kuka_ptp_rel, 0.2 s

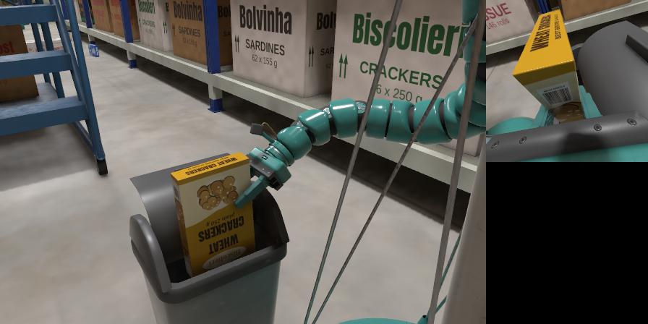R joints -30 -3 18 27 86 -19 -63, 405 130 521, 1 86 -51, 100 -2 0, 40. Torso joints 470. Camera -258 495 955, 78 -46 -42, -52 -85 -4

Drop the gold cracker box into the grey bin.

GRIP(65.7)
